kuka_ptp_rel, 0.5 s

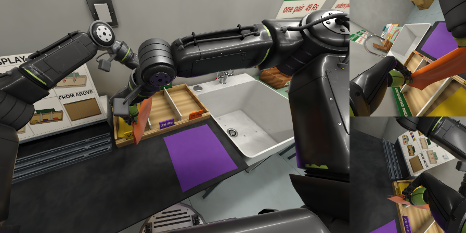R joints 116 19 -95 113 90 -53 37, 376 91 216, 5 0 -100, 46 89 2, 0, tips 13 38 126, 23 48 125, 7 52 126, -10 43 56, -22 42 51. L joints 96 26 -78 72 113 -71 -51, 556 30 217, 19 -5 -98, 8 100 -4, 0, tips 14 -40 126, 24 -50 126, 7 -51 127, -10 -43 56, -22 -42 51. Torso joints 398. Base. Head -8 47. Camera 105 -10 508, 67 -10 -73, -14 -99 0

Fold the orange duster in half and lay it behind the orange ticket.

R: PTP_REL {A1 0.15, A2 -0.25, A3 0.03, A4 0.04, A5 -0.08, A6 -0.08, A7 0.31}
R: GRIP(0.1)
L: PTP_REL {A1 0.02, A2 0.35, A3 0.05, A4 0.47, A5 0.02, A6 0.06, A7 0.13}
SET_base({forward 50.9, left -77.7, turn_left -12.98})
